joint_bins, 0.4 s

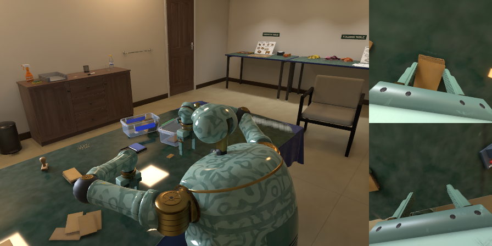R joints 122 40 -86 106 -119 123 20, 521 -170 182, 0 0 -100, 7 -100 0, 80. L joints 109 31 -99 93 116 -95 94, 588 144 21, 5 0 -100, 6 -100 0, 63. Torso joints 150. Base. Camera -340 601 800, 70 -61 -38, -66 -75 -1

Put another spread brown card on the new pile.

128 128 128 128 128 128 128 185 131 128 128 129 131 126 129 174 128 128 128 128
